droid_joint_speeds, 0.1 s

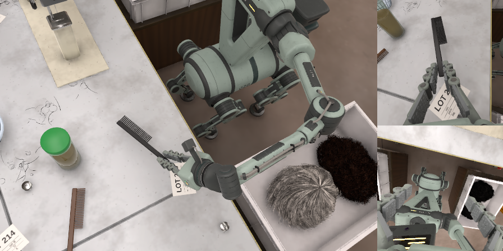R joints 164 13 -124 65 -23 115 -135, 401 -73 1126, 0 0 -100, 0 -100 0, 116. L joints -55 119 55 62 149 -79 -73, 639 392 833, 27 -65 -71, -92 -39 0, 13. Torso joints 123. Camera 803 621 1676, -29 -31 -90, -87 48 11

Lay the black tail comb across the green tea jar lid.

[0.01, 0.00, 0.00, 0.00, 0.00, 0.00, 0.00, 0.00, 0.11, 0.45, 0.09, -0.56, 0.11, -0.30, 0.24, 1.00, 0.000]
